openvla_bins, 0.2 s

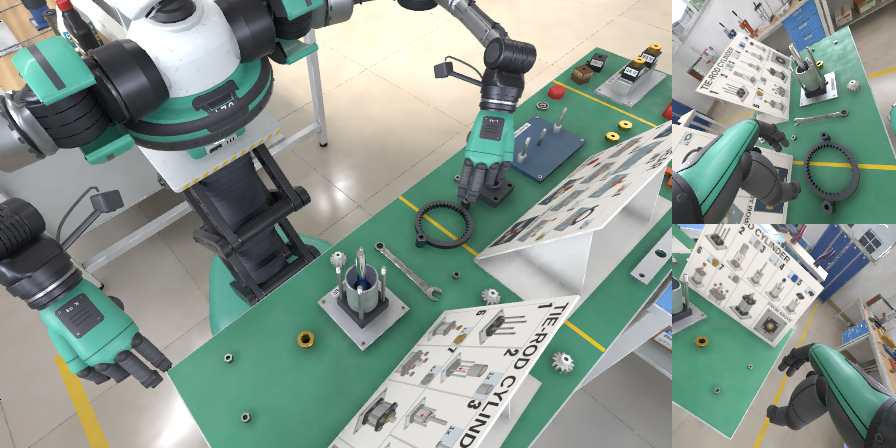R -255 170 549, 7 59 81, 71 54 -45, 52, tips 15 13 124, 24 80 126, 6 80 125, -10 40 66, -22 39 59. L 250 -78 772, 8 60 79, 32 -77 55, 52, tips 15 -13 124, 24 -80 125, 6 -81 125, -10 -40 66, -21 -39 60. Base. Camera 733, -8 -60 -80

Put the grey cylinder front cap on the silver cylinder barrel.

128 128 128 128 128 128 139 128 128 128 128 128 128 128 128 128 128 128 128 128 128 128 157 117 152 131 149 155 139 128 128 128 128 128 128 128 128 128 128 128 128 128 128 128 128 128 128
